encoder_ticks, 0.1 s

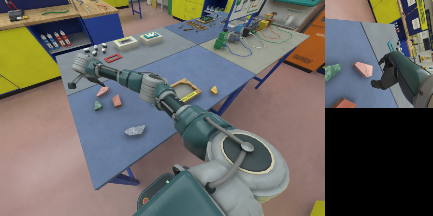R joints 73 10 -63 52 33 -67 13, 770 -43 86, 11 -34 -93, 93 36 -2, 37, tips 15 11 124, 16 82 125, 6 44 74, -10 40 66, -21 39 60. Torso joints 695. Base. Camera 115 -45 547, 47 -35 -81, -59 -81 0
2878,2156,1329,2644,2428,1283,2192,37,15,11,124,16,82,125,6,44,74,-10,40,66,-21,39,60,695,0,0,2048

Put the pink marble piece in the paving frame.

2857,2149,1274,2652,2357,1339,2161,38,15,10,124,16,83,125,6,44,74,-10,40,66,-21,39,60,695,0,0,2048
